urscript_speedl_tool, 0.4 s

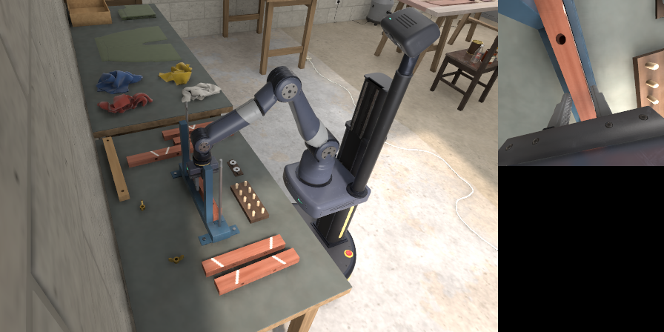R -114 945 931, 0 100 1, 91 0 42, 36. Base. Camera 1789, 5 67 75, 100 -7 0

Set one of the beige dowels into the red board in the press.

speedl(in_tool([0.005, 0.028, -0.077, 0.08, -0.01, -0.31]), a=5)
rq_move(172)
set_base([0.000, 0.000, 0.000])
